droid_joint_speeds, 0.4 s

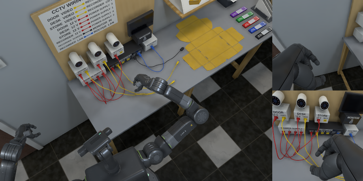R joints 152 76 -85 112 -78 87 -114, 461 -290 1059, 12 45 -88, 97 -25 0, 14, tips 15 26 125, 15 67 125, 6 43 74, -10 40 66, -21 39 60. L joints 153 76 -87 112 -78 86 -115, 464 301 1055, 12 -46 -88, -97 -24 0, 17, tips 15 -25 124, 15 -70 125, 6 -43 74, -10 -40 66, -21 -39 59. Torso joints 102. Base. Camera -117 -54 2246, 42 -17 -89, -44 -90 -3

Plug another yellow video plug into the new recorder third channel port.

[0.01, -0.01, 0.00, 0.00, 0.00, 0.01, 0.01, 0.86, 0.000, 0.000, 0.000, 0.000, 0.000, 0.000, 0.000, 0.000, 0.000, 0.000, 0.000, 0.000, 0.000, 0.000, 0.000, 0.00, 0.01, 0.00, 0.00, 0.00, 0.00, 0.00, 0.83, 0.000, 0.000, 0.000, 0.000, 0.000, 0.000, 0.000, 0.000, 0.000, 0.000, 0.000, 0.000, 0.000, 0.000, 0.000, 0.000, 0.030, -0.187, -0.187]
